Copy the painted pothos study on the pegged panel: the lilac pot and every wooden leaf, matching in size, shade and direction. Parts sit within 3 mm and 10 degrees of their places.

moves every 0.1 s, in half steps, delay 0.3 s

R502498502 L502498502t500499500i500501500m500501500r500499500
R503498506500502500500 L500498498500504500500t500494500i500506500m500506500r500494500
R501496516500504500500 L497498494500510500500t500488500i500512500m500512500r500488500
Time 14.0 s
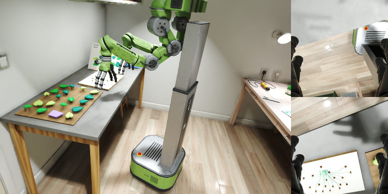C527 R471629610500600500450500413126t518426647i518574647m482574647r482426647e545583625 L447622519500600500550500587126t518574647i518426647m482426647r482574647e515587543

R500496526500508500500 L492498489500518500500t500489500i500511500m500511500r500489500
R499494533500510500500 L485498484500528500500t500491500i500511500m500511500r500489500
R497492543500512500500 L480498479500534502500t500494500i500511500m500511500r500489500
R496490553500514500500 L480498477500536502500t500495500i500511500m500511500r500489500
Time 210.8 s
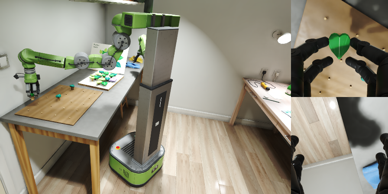C527 R500648733500600500410500544126t518426647i518574647m482574647r482426647e519610663 L330653523499600499465500594031t518523647i518476647m482481645r482519645e405598544

L536498593501462497500
L536498593502462499500
L536500591502462499500
L538500591501462497500
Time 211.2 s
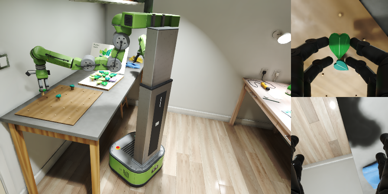C527 R500648733500600500410500544126t518426647i518574647m482574647r482426647e519610663 L337653543500600499440500580031t518523647i518476647m482481645r482519645e413604553

L536500591501462497500
L535500589500462500500
L537500589500462500500
L537498589502462499500
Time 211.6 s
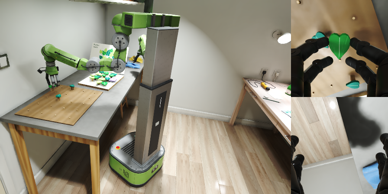C527 R500648733500600500410500544126t518426647i518574647m482574647r482426647e519610663 L344653562500600500421500561031t518523647i518476647m482481645r482519645e420608561

L536498591501462497500
L535500589501462497500
L535500589502462499500e516502528
L536500587502462499500e516498528
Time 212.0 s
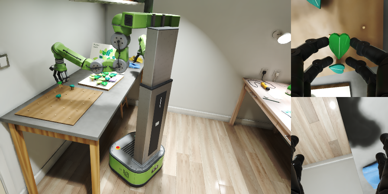C527 R500648733500600500410500544126t518426647i518574647m482574647r482426647e519610663 L352652581500600499407500536031t518523647i518476647m482481645r482519645e425612568

L536498587502462499500e512496530
L536500587502462499500e509502531
L534500588502462499500e507502532
L535500589500462500500e504498535
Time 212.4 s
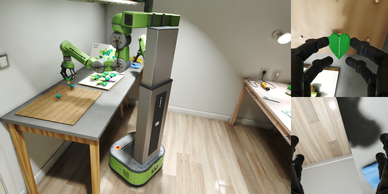C527 R500648733500600500410500544126t518426647i518574647m482574647r482426647e519610663 L359653601500600499400500508031t518523647i518476647m482481645r482519645e428612574

L535498589500462500500
L534498588502462499500
L534498588502462499500
L534498588502462499500
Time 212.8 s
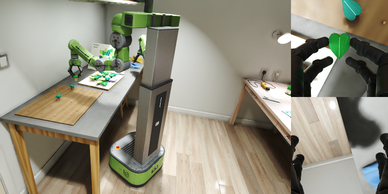C527 R500648734500600500410500544126t518426647i518574647m482574647r482426647e519610663 L366653620500600499402500480031t518523647i518476647m482481645r482519645e429612581

L534498588503462501500
L536498585503464501500
L536498587502464499500
L534498588502462499500
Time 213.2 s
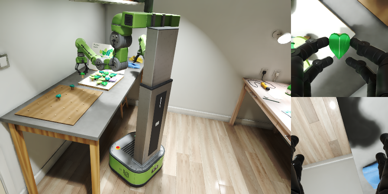C527 R500648734500600500410500544126t518426647i518574647m482574647r482426647e519610663 L373653639500600499411500454031t518523647i518476647m482481645r482519645e429613591

L534498588503462501500
L534498588503462501500
L534502586502462499500
L531514576502466499500
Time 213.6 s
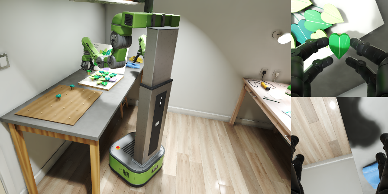C527 R500648734500600500410500544126t518426647i518574647m482574647r482426647e519610663 L381653658500600499427499431031t518523647i518476647m482481645r482519645e428612602

L526528563503472501500
L517534537503482501500
L507530514
L500516500
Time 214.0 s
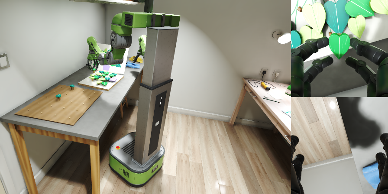C527 R500648734500600500410500544126t518426647i518574647m482574647r482426647e519610663 L387656676500600499447499416031t518523647i518476647m482481645r482519645e428610613

L499504496
hold
hold
hold
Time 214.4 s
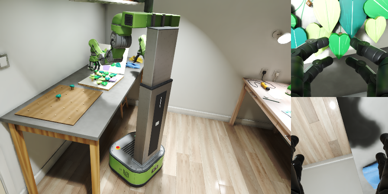C527 R500648734500600500410500544126t518426647i518574647m482574647r482426647e519610663 L388661678500600499449500414031t518523647i518476647m482481645r482519645e429611614

hold
L501498496
L500498494
hold
L499498496
hold
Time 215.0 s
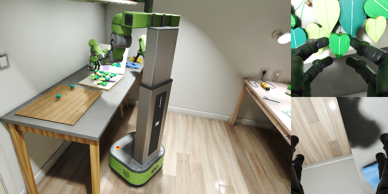C527 R500648734500600500410500544126t518426647i518574647m482574647r482426647e519610663 L388661678500600500449500414031t518523647i518476647m482481645r482519645e429612614

hold
L501506497503498501500
L501514496
L501514496
L501510496501500502500
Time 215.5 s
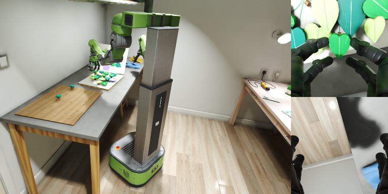C527 R500648734500600500410500544126t518426647i518574647m482574647r482426647e519610663 L388661678500600500449500414031t518523647i518476647m482481645r482519645e429612613

L501508497
L501510497
L501510497
L501510496
